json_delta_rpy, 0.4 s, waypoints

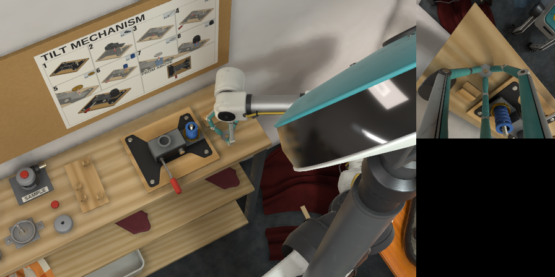R 543 -307 13, 0 0 -100, -8 100 0, 24, tips 0 -18 198, 16 9 199, -16 9 199. Base. Camera -82 255 1610, 36 -28 -89, -62 -79 0

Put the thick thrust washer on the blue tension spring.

{"arm": {"position": {"x": 1.6, "y": 1.6, "z": 22.3}, "grip": 0.05, "thumb": {"thumb_x": 0.0, "thumb_y": 5.2, "thumb_z": -1.6}, "index": {"index_x": -7.9, "index_y": -4.2, "index_z": -2.0}, "middle": {"middle_x": 7.8, "middle_y": -3.7, "middle_z": -2.6}}, "base": {"forward": 0.0, "left": -0.1, "turn_left": 0.0}}
